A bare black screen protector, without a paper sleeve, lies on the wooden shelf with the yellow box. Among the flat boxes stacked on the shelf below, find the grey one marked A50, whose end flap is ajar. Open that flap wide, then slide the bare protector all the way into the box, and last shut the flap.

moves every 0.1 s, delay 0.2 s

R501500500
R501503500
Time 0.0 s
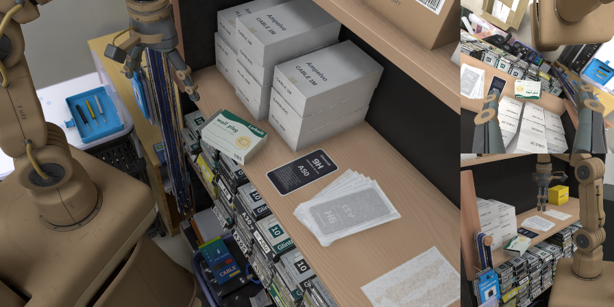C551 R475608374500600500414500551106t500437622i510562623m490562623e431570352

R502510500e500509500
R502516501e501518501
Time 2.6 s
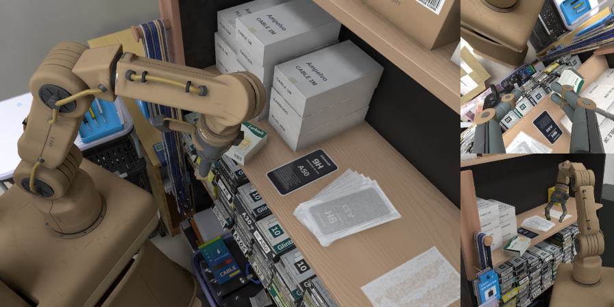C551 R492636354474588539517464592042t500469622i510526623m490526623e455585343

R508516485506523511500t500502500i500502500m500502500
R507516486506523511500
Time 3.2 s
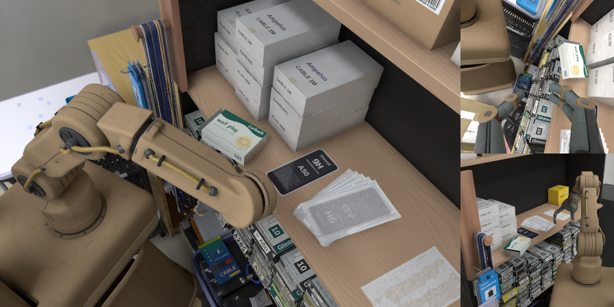C551 R497647345481574564569464563036t500474622i510524623m490524623e462593331

R506516488508521513500
R506517488509521513500
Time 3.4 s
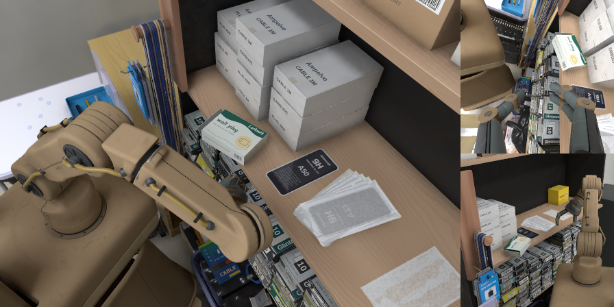C551 R498651341486569571582468548036t500475622i510524623m490524623e463596327

R506517489509521512500
R505517489509520513500
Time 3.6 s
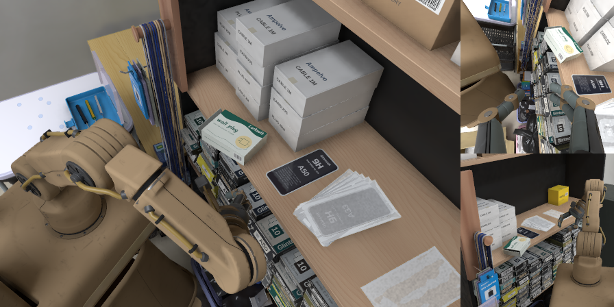C551 R500654339491562578591474531036t500475622i510524623m490524623e464601322

R505518490509520513500
R505518491510519514500
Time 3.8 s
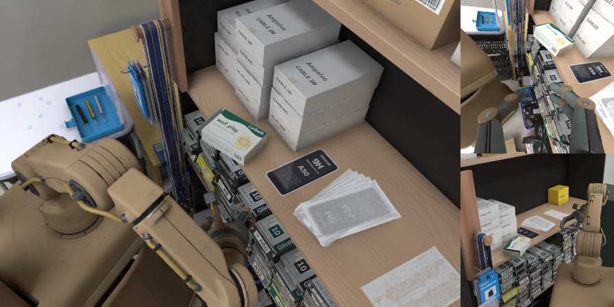C551 R501658336498556583597481514036t500475622i510524623m490524623e464604318

R505518492511519514500
R505518492511519514500
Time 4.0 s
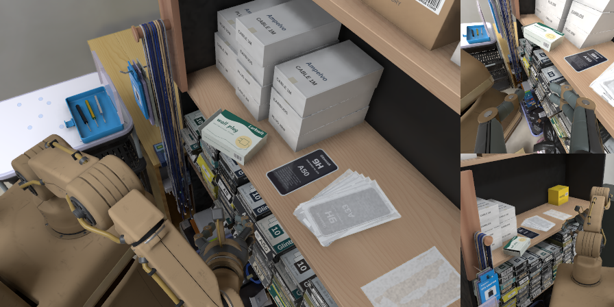C551 R502662334506549587600491498036t500475622i510524623m490524623e465609315

R504518493512518514500
R504519495513517515500
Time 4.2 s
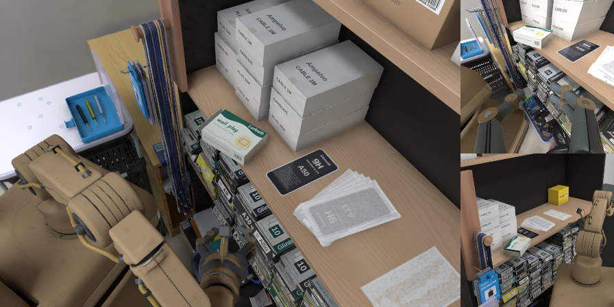C551 R503666332514542590599503484036t500475622i510524623m490524623e464613312

R504520496513516515500
R505520497513516515500
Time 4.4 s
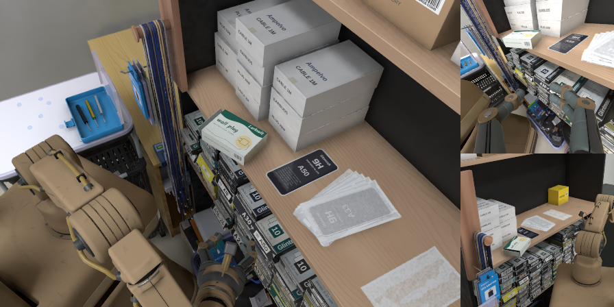C551 R504670330522535591594516471036t500475622i510524623m490524623e464618309

R505520499514515516500
R504521500514514516500
